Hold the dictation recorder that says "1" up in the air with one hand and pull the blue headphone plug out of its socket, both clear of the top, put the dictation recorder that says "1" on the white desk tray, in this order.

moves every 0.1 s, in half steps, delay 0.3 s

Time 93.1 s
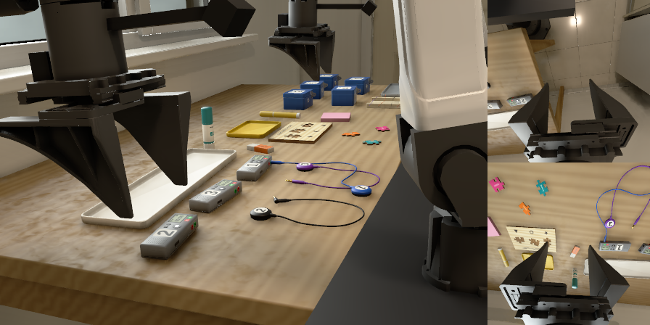C516 R533534519500600500458500409075 L476534348500600499458499409075

hold
R500500497501498501500 L502502509500502500500
R500500497503494503500 L504504523503508500500
R502500493504486504500 L506508548505516503500
R501500489508476506500 L509510576508524503500
R502500485511468509500 L510514601510530505500
R504500483514464512500 L514516617512536505500
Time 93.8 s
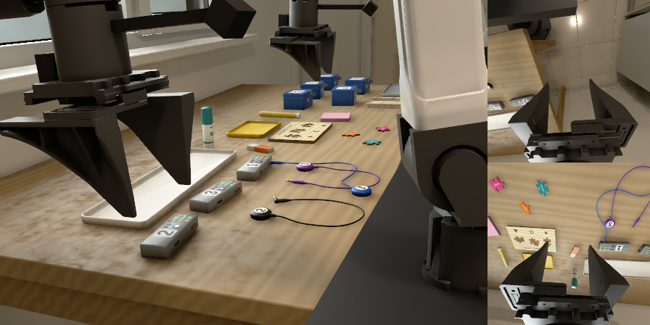C516 R534534518499600500460500408075 L476535350500600500455500411075

R505498479515462511500 L515520624514540506500
R505498479515460511500 L516522628514540506500
R505498479515460511500 L517524627512540505500
R504500480514460512500 L520524624512542505500
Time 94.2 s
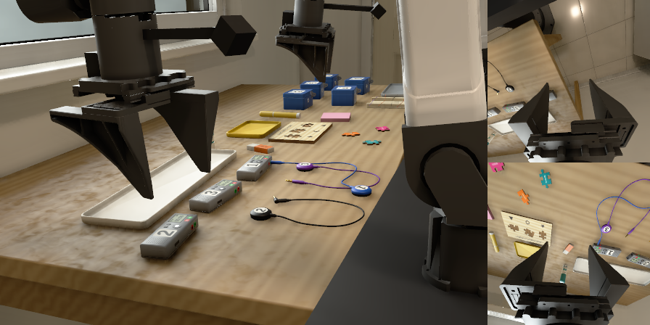C516 R534534514491599507482505402075 L478538372498600508435505424075

R504500480515462514500 L520522621512542505500
R504498480516462512500 L520520621512542505500
R504498480515460511500 L522520623512542505500
R503500479515460511500 L520520624512542505500
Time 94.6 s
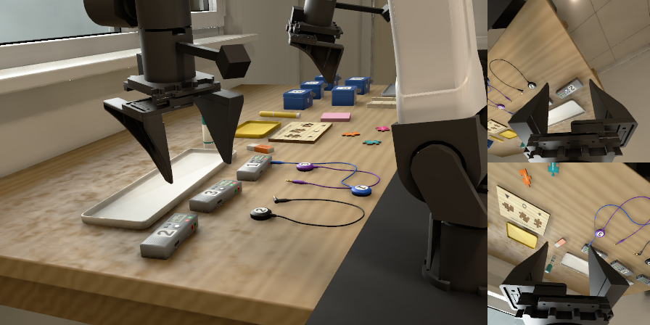C516 R535534511483598511504512401075 L481542393497599516419507442075

R503500479515460511500 L519520623512542505500
R504498480516462512500 L519520623514542504500
R505496479515462514500 L520520621514542504500
R504498478514462512500 L519522620512540505500
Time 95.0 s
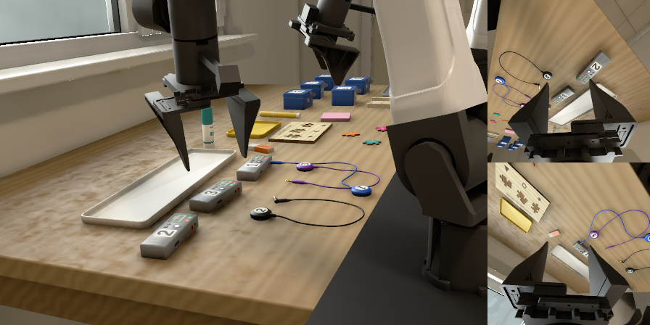C516 R536534507472595514528522406075 L485546416499597524406508466075

R504498478515460511500 L518522618512540505500
R504500480516460512500 L518522616512538505500
R503500479516460512500 L517518611511538503500
R503500479516462512500 L514516606510536505500
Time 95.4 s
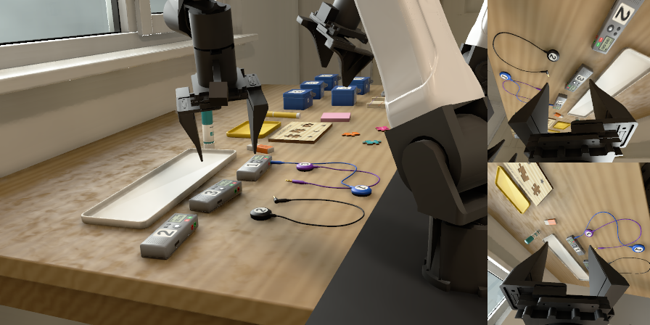C516 R537534502461591514547532418075 L488550439503595532401506492075

R503498479515464511500 L515516600508534503500
R501496480512466511500 L516516590508532503500
R501496486511472509500 L517516573507526502500
R501500489510480508500 L511512552504518502500
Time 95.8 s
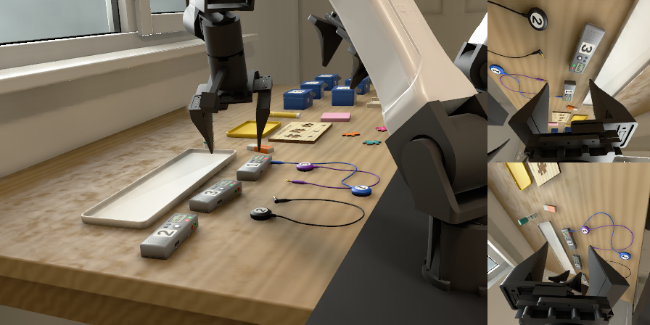C516 R537534498451587511563544436075 L491553459508592538401502516075

R500500492507488505500 L507508529501512499500
L505504512
R499498501501498501500
hold
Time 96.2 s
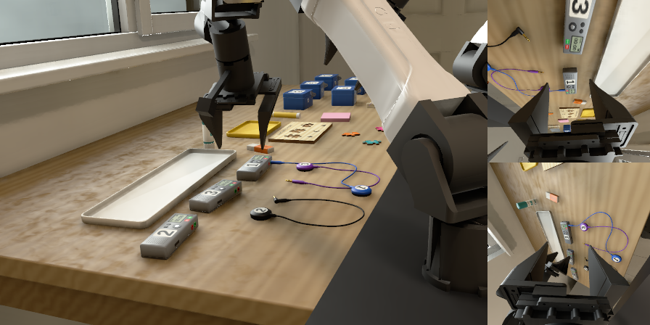C516 R538534495445583507571551450075 L493555473513590541405500530075

L501504499500502500488
L501508501
L502514509
L503524519504502499500
L506538527507502499500
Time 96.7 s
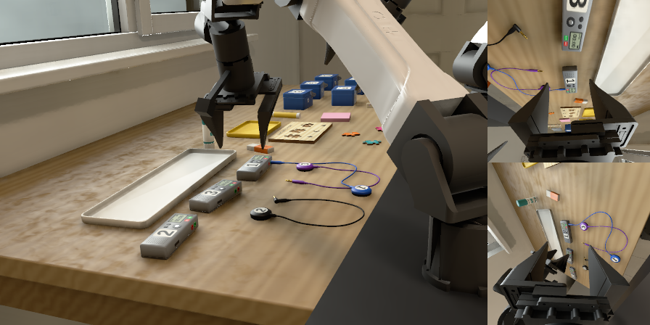C516 R538534495445583507571551451075 L493555473513590541405500532073

L508548533509504498500
L508554533
L508550527504502499500
L507542523
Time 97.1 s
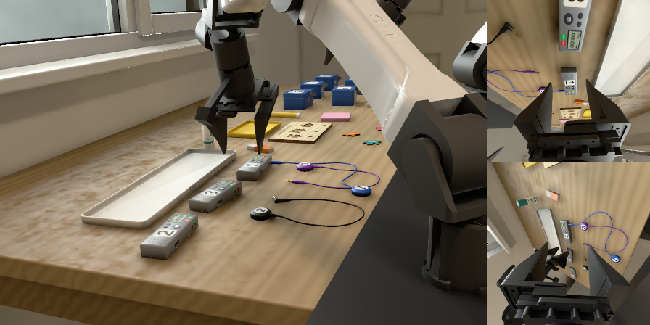C516 R538534495445583507571551451075 L493559476514590542405499532063

L508530517501500499500
L505520512
L504512507
hold
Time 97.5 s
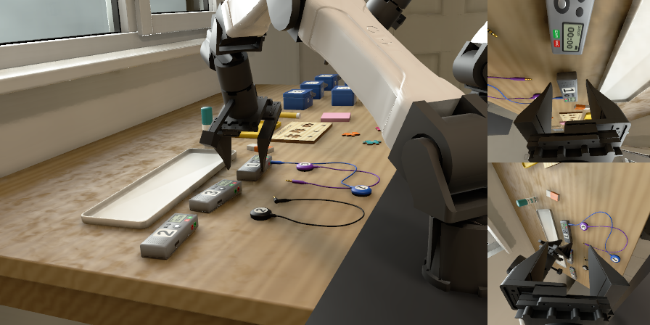C516 R538534495445583507571551451075 L495568481515588545406499534063

hold
L501502501501500499460
L501502501501500499460
L503502500500500500460
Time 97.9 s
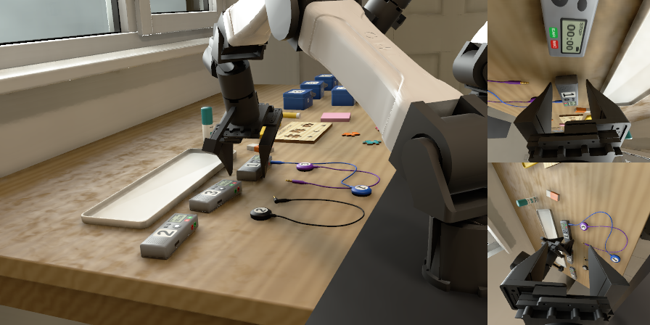C516 R538534495445583507571551451075 L495570482515588545406499534063

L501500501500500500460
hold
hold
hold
